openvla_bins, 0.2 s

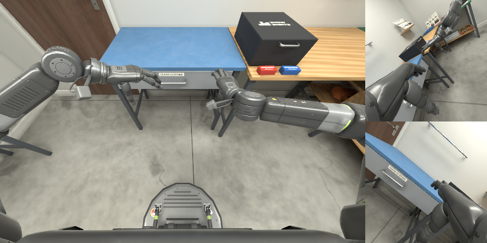R 151 -130 554, -7 8 99, -12 -99 7, 96, tips 15 -36 107, 21 130 107, 4 130 108, -13 131 104, -31 125 84. L -135 -102 452, 28 41 87, -85 52 3, 96, tips 15 12 123, 21 -106 124, 4 -106 125, -13 -107 122, -28 -104 102. Base. Head 0 48. Camera 598, 0 -54 -84

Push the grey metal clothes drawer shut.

128 128 127 128 128 128 255 128 128 128 128 128 128 128 128 128 128 128 128 128 128 128 128 128 128 128 128 128 255 128 128 128 128 128 128 128 128 128 128 128 128 128 128 128 128 128 128 128 128
